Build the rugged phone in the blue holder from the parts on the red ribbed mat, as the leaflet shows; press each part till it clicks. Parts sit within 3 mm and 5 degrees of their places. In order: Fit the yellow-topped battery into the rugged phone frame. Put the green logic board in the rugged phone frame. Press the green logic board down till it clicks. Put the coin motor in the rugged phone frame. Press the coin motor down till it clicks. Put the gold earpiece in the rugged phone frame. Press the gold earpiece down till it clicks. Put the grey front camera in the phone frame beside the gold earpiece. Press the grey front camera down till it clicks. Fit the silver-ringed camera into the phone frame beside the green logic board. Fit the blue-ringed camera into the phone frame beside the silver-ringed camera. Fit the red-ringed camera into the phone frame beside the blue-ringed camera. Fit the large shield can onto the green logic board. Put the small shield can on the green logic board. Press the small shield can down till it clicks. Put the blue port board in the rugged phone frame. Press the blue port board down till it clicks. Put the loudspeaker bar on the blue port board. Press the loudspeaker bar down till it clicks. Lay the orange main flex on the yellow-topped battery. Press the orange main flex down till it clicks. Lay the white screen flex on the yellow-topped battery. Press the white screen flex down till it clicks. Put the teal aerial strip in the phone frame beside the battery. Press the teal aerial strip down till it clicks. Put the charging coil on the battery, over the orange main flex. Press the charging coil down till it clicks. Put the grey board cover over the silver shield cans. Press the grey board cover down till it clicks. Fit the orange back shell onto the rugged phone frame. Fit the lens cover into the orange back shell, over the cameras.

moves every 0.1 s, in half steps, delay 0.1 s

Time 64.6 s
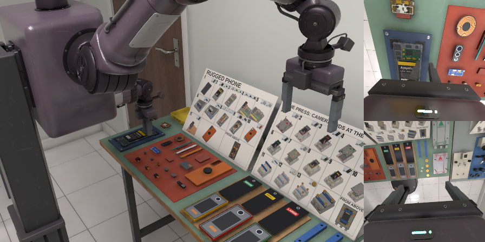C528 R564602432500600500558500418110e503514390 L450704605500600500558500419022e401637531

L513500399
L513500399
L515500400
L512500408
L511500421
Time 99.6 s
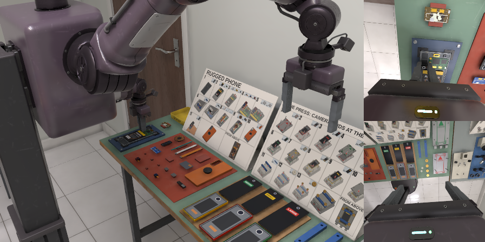C528 R564602432500600500558500418110e503514390 L442708622500600501558500419015e403634543

L497492498
L497482501
L501478496500500500508
L506480473
L512486446
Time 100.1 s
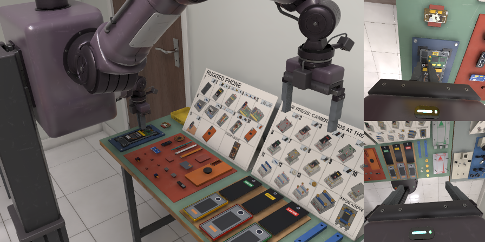C528 R564602433500600500558500418110e503514390 L442705622500600500558500419016e403634542

L518492421
L522496404
L524498397
L524500397
L523502398
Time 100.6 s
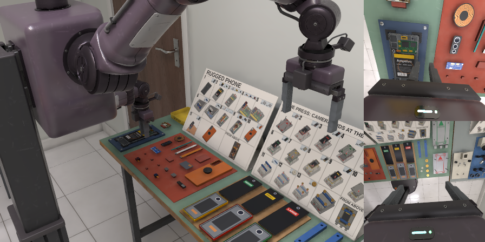C528 R564602432500600500558500418110e503514390 L447703600500600501558500419024e397638525

L523502398
L523500398
L523500398498502499500
L522500400
L522500400
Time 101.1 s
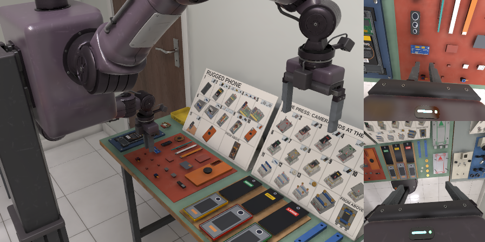C528 R564602432500600500558500418110e503514390 L456703568500600500558500418024e387638512

L523500398
L522500400
L521500406
L520500418
L514500442
